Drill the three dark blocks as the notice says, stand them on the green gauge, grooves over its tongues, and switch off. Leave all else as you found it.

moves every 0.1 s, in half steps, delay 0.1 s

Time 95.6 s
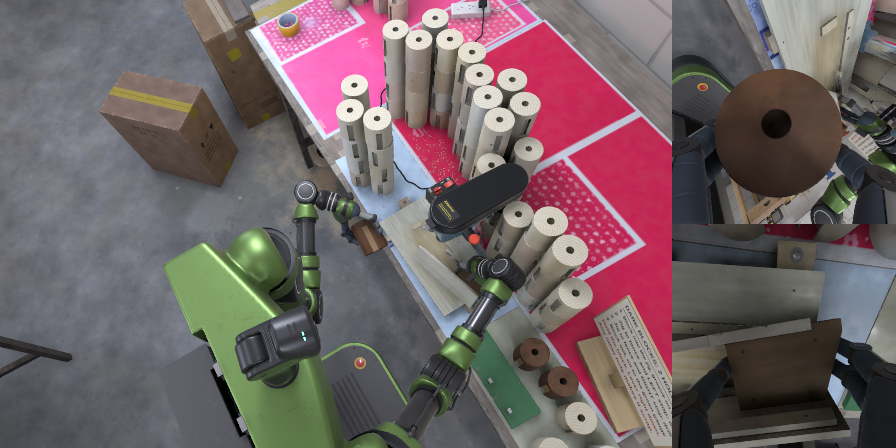C565 R564884363492600494562500422097t500441646i512558647m488552647e527822283 L484860399553572455582442505074t500545645i512452646m488455646e437843338

Rt500534499i500471500m500472498
Ri500470500
Rt500530496i500473498m500476497 Li500530496m500526495
hold
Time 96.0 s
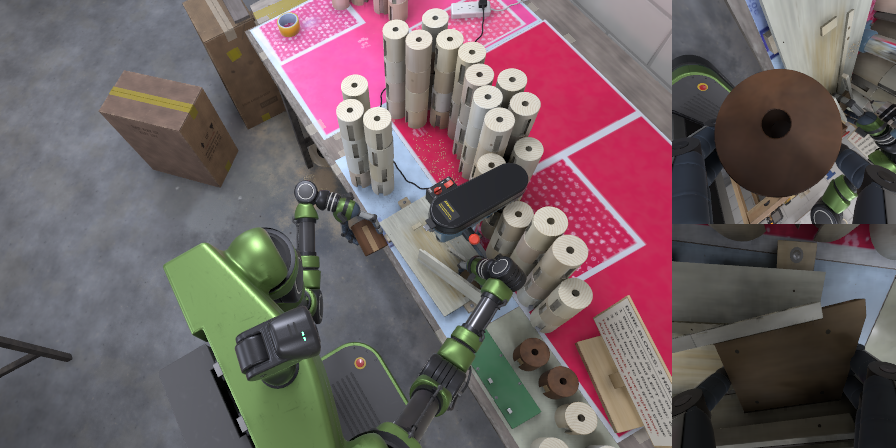C565 R564885363492600494562500422079t500450646i512550646m488543646e527822283 L484860399553572455582442505074t500545645i512452646m488455646e437843338

hold
hold
hold
hold
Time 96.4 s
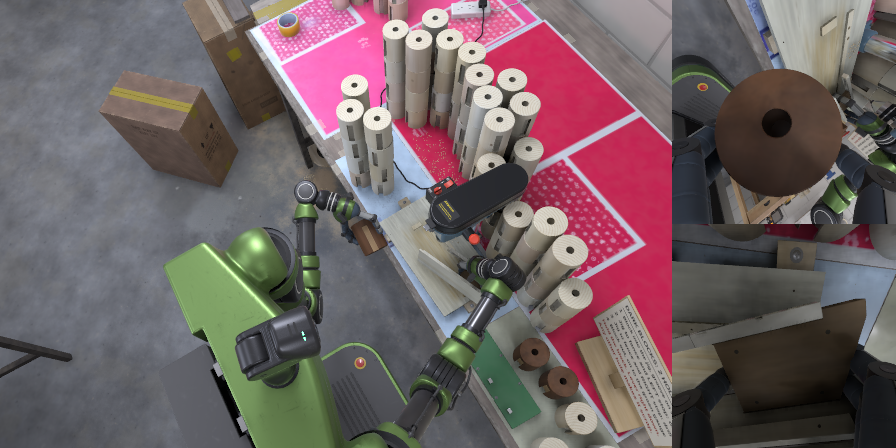C565 R564884363493600494562500422077t500450646i512548646m488541645e527822283 L484860399553572455582442505074t500545645i512452646m488455646e437843338

hold
hold
hold
hold
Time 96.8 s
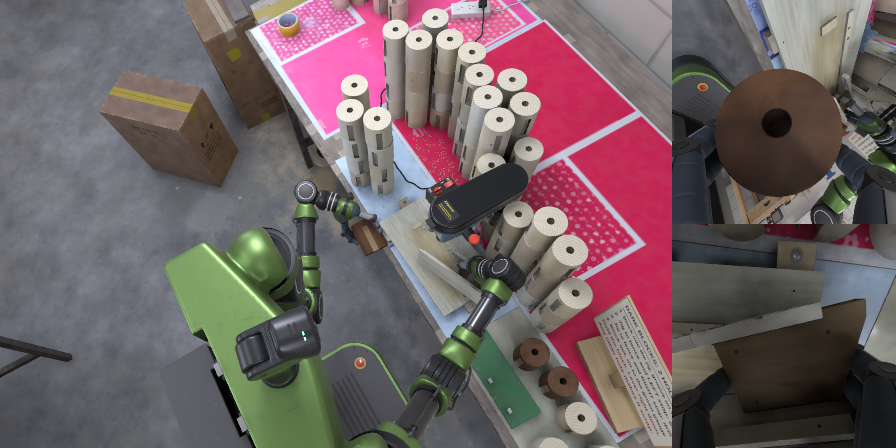C565 R564884363493600494562500422077t500450646i512548646m488541645e527822283 L484860399553572455582442505074t500545645i512452646m488455646e437843338

hold
hold
hold
hold
